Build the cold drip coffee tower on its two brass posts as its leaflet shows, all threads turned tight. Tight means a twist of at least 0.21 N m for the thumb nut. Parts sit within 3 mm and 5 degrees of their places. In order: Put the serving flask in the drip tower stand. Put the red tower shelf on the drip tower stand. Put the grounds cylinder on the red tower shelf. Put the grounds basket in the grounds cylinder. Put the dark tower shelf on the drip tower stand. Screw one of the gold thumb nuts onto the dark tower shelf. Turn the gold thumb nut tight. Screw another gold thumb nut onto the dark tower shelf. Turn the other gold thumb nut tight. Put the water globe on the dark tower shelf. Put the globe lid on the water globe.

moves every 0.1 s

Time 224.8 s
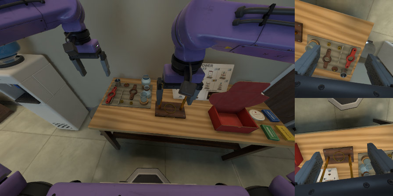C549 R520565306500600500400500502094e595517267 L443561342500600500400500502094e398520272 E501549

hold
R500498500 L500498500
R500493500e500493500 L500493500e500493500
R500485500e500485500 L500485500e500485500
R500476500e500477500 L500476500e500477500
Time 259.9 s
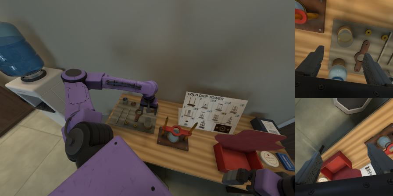C548 R566595247500600500427500569094e604535172 L500642346500600500403500524080e419566340 E543548

L496567501e512512508
L499557500
L499544500
L500527500
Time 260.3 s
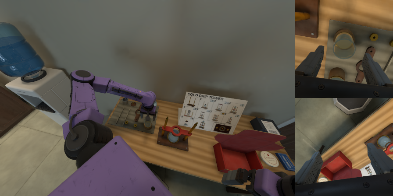C548 R566595246500600500427500569094e604535172 L499660346500600499403500524080e423570342 E543548

hold
hold
hold
hold
L500508502
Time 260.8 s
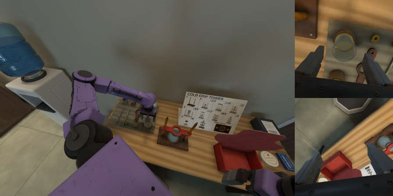C548 R566595247500600500427500569094e604535172 L499662347500600500403500524080e424570343 E543548

L499517503501499500500
L499524503
L499525501
L500523501
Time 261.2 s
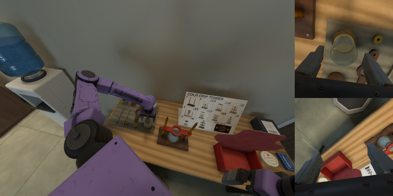C548 R566595247500600500427500569094e604535172 L499668347500600500403500523080e427571344 E543548

L500521500
L500515500
hold
hold
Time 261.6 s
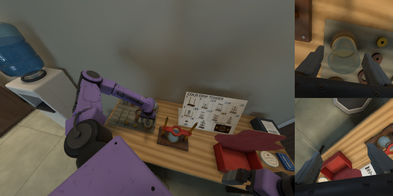C548 R566595247500600500427500569094e604535172 L499674347500600500403500523080e430572345 E543548

hold
hold
L500500499500500500471
hold
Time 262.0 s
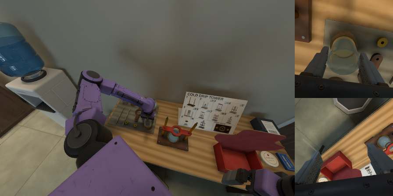C548 R566595247500600500427500569094e604535172 L499674347500600501403500523057e430572345 E543548

hold
L500500500
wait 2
L500486500
L501471500
L503452500e480493491
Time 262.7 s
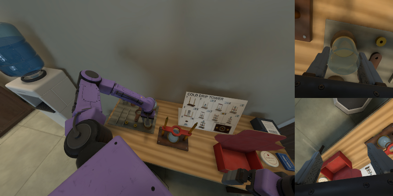C548 R566595246500600500427500569094e604535172 L499673347500600500403500523058e428571345 E543548

L505441500
L512435501
L520434502
L532438502
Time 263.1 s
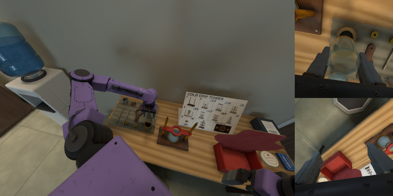C548 R566595247500600500427500569094e604535172 L502651348500600501403500523058e424568343 E543548

L542444501
L551453498e545472513
L558461494e554475513
L562469488
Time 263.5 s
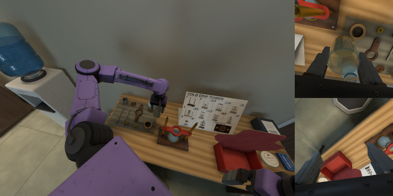C548 R566595246500600500427500569094e604535172 L517635347499600500403499523058e436559346 E543548

L563474482
L562480474499501499500
L558483465e559483497
L548489456e552487494
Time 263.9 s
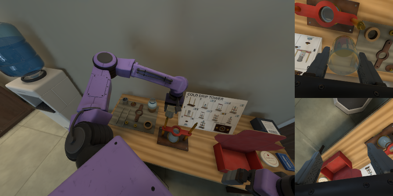C548 R566595246500600500427500569094e604535172 L537628340499600500403499524058e456552347 E543548

L537496450e544491493
L523509454
L512520462
L504528477
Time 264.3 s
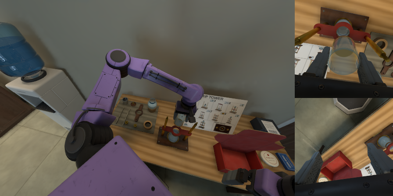C548 R566595247500600500427500569094e604535172 L547628327500600500403500524058e469549346 E543548

L500529489
L499521496
L499511499e502508502
hold
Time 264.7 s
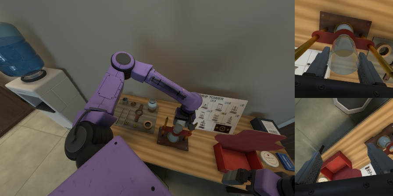C548 R566595246500600500427500569094e604535172 L547636322500600499403500524058e472552345 E543548

hold
hold
hold
L500510500
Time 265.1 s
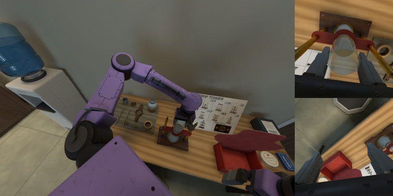C548 R566595246500600500427500569094e604535172 L547637322500600500403500524058e472553346 E543548

L500520500
L500525500
L500523501
L500517501
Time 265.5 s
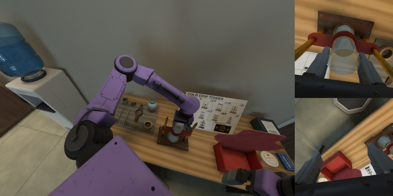C548 R566595246500600500427500569094e604535172 L547644322500600500403500524058e474556346 E543548

L499513500e503509501
L499507499
hold
hold
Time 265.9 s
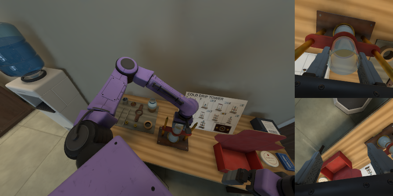C548 R566595247500600500427500569094e604535172 L547647322500600500403500524058e474557347 E543548

hold
L500501500500500500516
hold
hold
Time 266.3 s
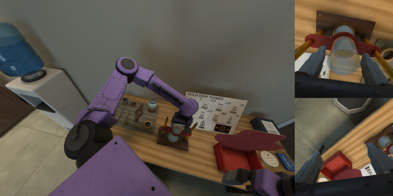C548 R566595247500600500427500569094e604535172 L547647322500600500403500524074e475558346 E543548

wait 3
L500487500
L500472500
L500453500e489478497
L500441500e488474495
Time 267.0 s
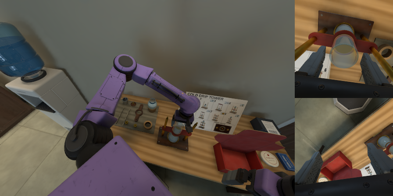C548 R566595246500600500427500569094e604535172 L547640322500600500403500524074e473554346 E543548

L500436500e486473494
L499438501e487473493
L493449505e484479495
L486462512
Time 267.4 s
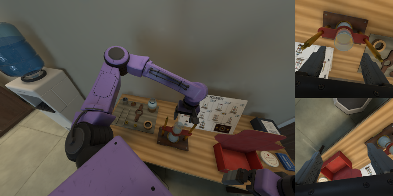C548 R566595247500600500427500569094e604535172 L547620323501600500403500524074e468545344 E543548

L473479523
L462492533e455506505
L453503540e447515506
L449510544e444523505
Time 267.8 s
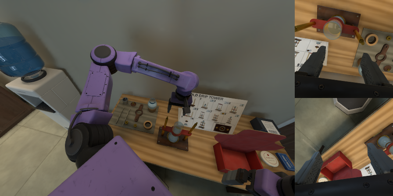C548 R566595247500600500427500569094e604535172 L537615332501600500403501524074e454546345 E543548

L447515545
L447518545
L447520544
L448520543500500501506
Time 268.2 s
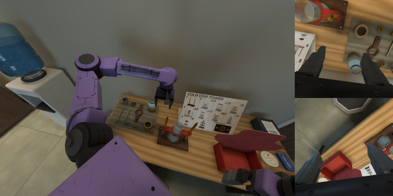C548 R566595247500600500427500569094e604535172 L520620346501600500403501524074e436554345 E543548

L448521544
L448521544e459530487
L447521544
L447521544
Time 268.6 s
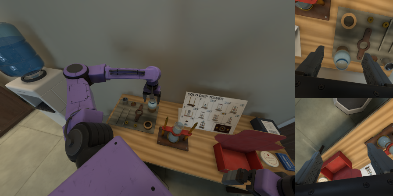C548 R566595246500600500427500569094e604535172 L503627361501600499403501524080e421563341 E543548

L447521545
L447521544
L447521544
L447522544
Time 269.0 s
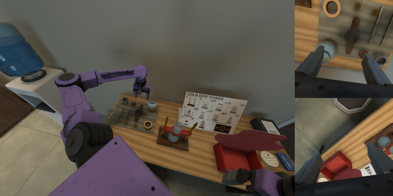C548 R566595247500600500427500569094e604535172 L486633375500600499403501524080e412570336 E543548

L448522544
L448523544
L448524543
L448525543
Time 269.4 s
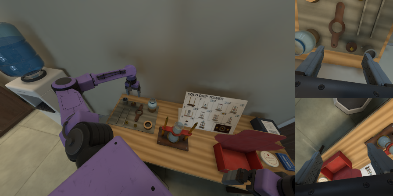C548 R566595247500600500427500569094e604535172 L469641389500600499403501524080e409573333 E543548

L449527543
L450529542
L453535539
L457541536
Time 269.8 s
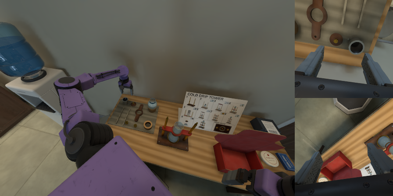C548 R566595247500600500427500569094e604535172 L455649401500600498403501524080e411573335 E543548

L467548527
L477552519
L488548511
L495539506
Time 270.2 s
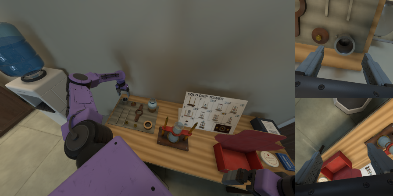C548 R566595246500600500427500569094e604535172 L444666410500600498403500524080e419573340 E543548

L499524502
hold
hold
L500501500501500500500
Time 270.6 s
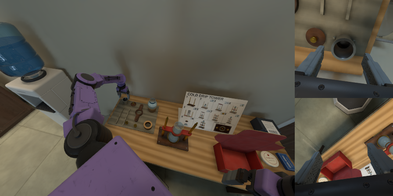C548 R566595247500600500427500569094e604535172 L444672411500600499403500524080e423574342 E543548

hold
hold
hold
L501508500
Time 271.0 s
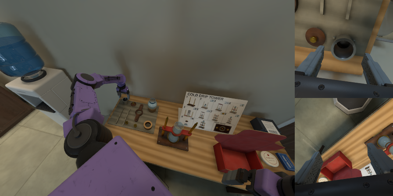C548 R566595246500600500427500569094e604535172 L444673411500600500403500524080e422574342 E543548

L501516499500499500500e507509503
L501521499
L501521499
L500514500
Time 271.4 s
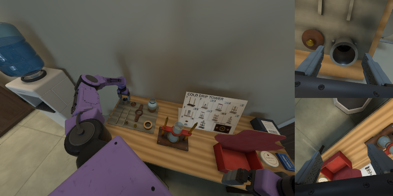C548 R566595247500600500427500569094e604535172 L444678411500600500403500523080e425577343 E543548

hold
L500502500
hold
hold
hold
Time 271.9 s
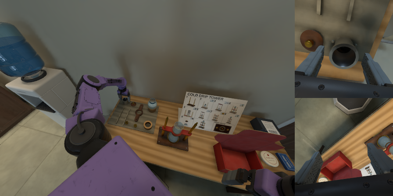C548 R566595247500600500427500569094e604535172 L444680411500600500403500523080e426578344 E543548

L500500500500500500472
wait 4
L500499500500500500494
hold
hold
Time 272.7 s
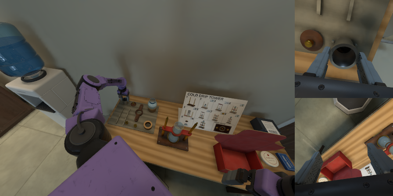C548 R566595247500600500427500569094e604535172 L444680411500600500403500523057e426578344 E543548

hold
L501486499
L503470499
L511452495
L520443491
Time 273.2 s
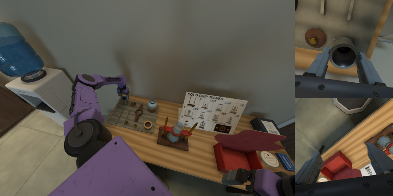C548 R566595246500600500427500569094e604535172 L444675410500600500403500523057e422574342 E543548

L532442484
L542445480
L550451476
L554456473
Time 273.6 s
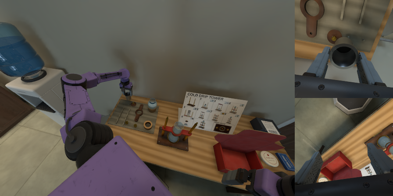C548 R566595247500600500427500569094e604535172 L457654405500600501403500523057e415571338 E543548

L557461470
L558464467
L559467465
L559469464e513490508
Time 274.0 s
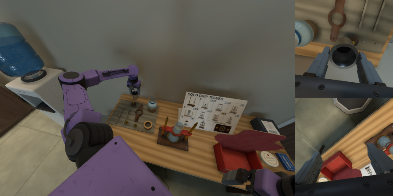C548 R566595247500600500427500569094e604535172 L475642395500600501403500523057e416568338 E543548

L559472462e518488510
L559474461
L559475459
L558476458
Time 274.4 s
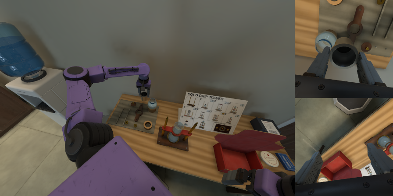C548 R566595246500600500427500569094e604535172 L494633382499600500403499523057e422563342 E543548

L557478456
L556479455
L555480453e537478508
L554481451e538478506
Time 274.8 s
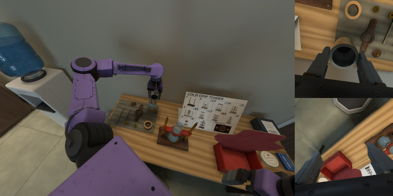C548 R566595247500600500427500569094e604535172 L513626368499600500403499523057e434555345 E543548

L552483449e541479504
L551484447e544478502
L549486445e545479500
L548487444e546480497
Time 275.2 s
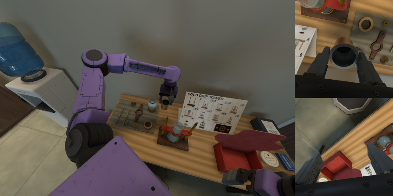C548 R566595247500600500427500569094e604535172 L530621350499600500403499523057e448548346 E543548

L544491441e547481494
L541494440e546483492
L534500443e542487491
L526507450
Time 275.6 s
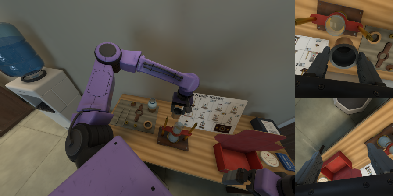C548 R566595247500600500427500569094e604535172 L543619331499600500403499523057e463542343 E543548

L516515465
L508519480
L503516492
hold
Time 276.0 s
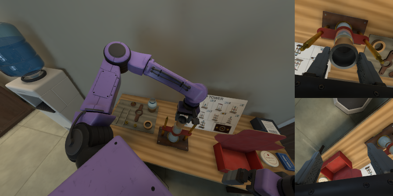C548 R566595247500600500427500569094e604535172 L547624322500600500403500523057e470542342 E543548

hold
hold
hold
L499505501
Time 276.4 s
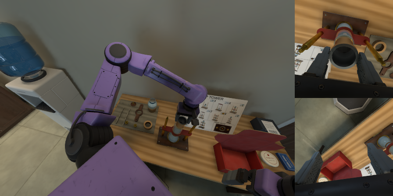C548 R566595247500600500427500569094e604535172 L548624322500600500403500523057e471542342 E543548

L499510502
L499515502
L499517501e503510504
L500521500e503512505
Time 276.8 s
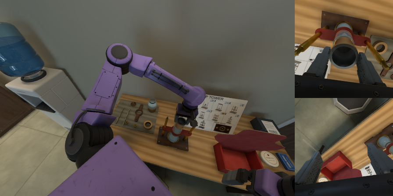C548 R566595247500600500427500569094e604535172 L547629322500600500403500523057e472544343 E543548

L500525499e505514505
L500526499
L500523500
L500518500
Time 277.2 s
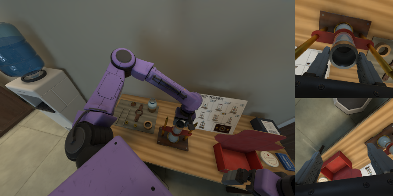C548 R566595247500600500427500569094e604535172 L547637322500600500403500523057e474548344 E543548

L500513500
L500508500
hold
hold
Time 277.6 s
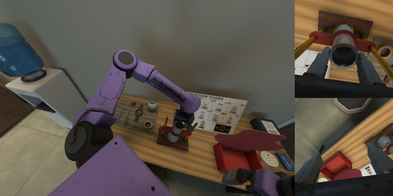C548 R566595247500600500427500569094e604535172 L547640322500600500403500523057e475549344 E543548

hold
L500500500500500500515
hold
hold
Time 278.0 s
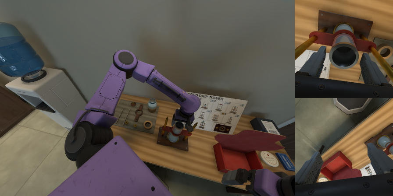C548 R566595247500600500427500569094e604535172 L547640322500600500403500523072e475549344 E543548

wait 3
L499486500
L499470500e491488498
L500450500e486479495
L499441500e485476493
